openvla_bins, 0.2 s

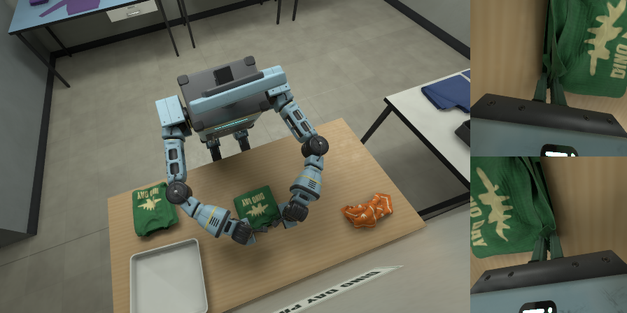R 75 365 1066, 23 26 94, 35 88 -33, 8. L 221 310 1085, -17 40 90, -31 -89 33, 9. Base. Camera 1131, -7 -49 -87

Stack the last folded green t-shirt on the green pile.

127 123 121 131 126 127 16 127 124 121 131 127 129 10 128 128 128
